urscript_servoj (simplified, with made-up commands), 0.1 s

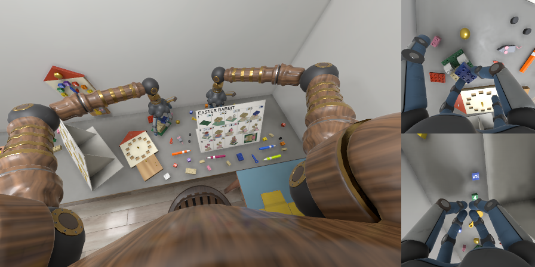R joints 43 81 -109 94 79 -72 -70, 698 -220 104, 0 0 -100, -56 83 0, 13, tips 0 -16 179, 16 0 179, 0 16 178, -16 0 178. L joints 38 77 -105 98 74 -78 126, 668 141 108, 0 1 -100, -46 -89 -1, 24, tips 0 22 177, 116 0 176, 0 -22 178, -115 0 177. Torso joints 389. Base. Camera 104 -12 856, 48 -9 -87, -18 -98 0
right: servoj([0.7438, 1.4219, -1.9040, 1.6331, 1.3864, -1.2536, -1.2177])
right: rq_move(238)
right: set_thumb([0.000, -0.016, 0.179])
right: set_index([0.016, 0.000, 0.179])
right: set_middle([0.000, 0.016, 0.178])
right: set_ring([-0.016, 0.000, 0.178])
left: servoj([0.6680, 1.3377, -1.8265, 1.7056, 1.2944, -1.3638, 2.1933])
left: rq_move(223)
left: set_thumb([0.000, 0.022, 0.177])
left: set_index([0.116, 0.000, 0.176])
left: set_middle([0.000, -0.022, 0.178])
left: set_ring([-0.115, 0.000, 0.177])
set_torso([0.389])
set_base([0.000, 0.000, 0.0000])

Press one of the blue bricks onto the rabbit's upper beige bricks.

right: set_index([0.015, 0.000, 0.179])
left: servoj([0.6944, 1.3554, -1.8385, 1.6658, 1.3157, -1.3420, 2.0055])
left: rq_move(242)
left: set_thumb([0.000, -0.003, 0.161])
left: set_index([0.117, 0.000, 0.176])
left: set_middle([0.000, 0.014, 0.151])
set_base([0.000, 0.000, -0.0002])
